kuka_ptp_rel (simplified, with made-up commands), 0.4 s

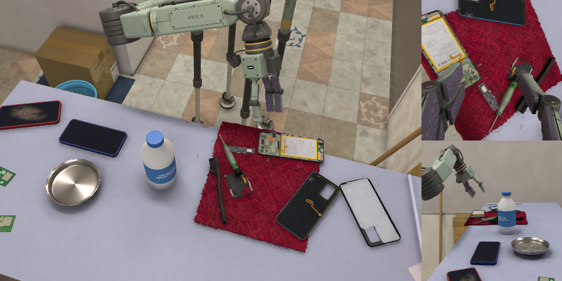R joints 3 104 -63 116 85 -89 23, 498 443 162, 30 48 -82, 94 -3 33, 67. Torso joints 546. Camera 1045 717 886, -44 -36 -82, -64 76 1

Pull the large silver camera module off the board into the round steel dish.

PTP_REL {A1 -1.40, A2 -0.72, A3 -1.06, A4 -0.19, A5 -1.63, A6 0.41, A7 24.10}
GRIP(57.0)
SET_torso({t1 1.0})
